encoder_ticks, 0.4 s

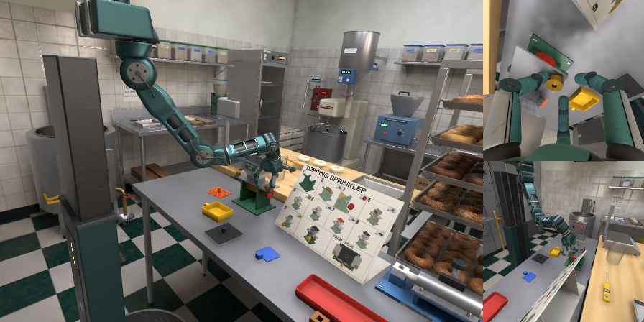R joints 29 31 76 30 -77 152, 558 -167 147, -1 21 -98, -100 -8 -1, 47, tips 0 -36 154, 26 15 152, -26 15 152. Torso joints 833. Base. Camera -290 -886 634, 65 68 -32, 74 -67 6
2373,2397,2910,2394,1174,3778,47,0,-36,154,26,15,152,-26,15,152,833,0,0,2048

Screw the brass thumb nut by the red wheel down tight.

2374,2436,2836,2465,1147,3611,20,0,-25,151,17,10,150,-17,10,150,833,0,0,2047
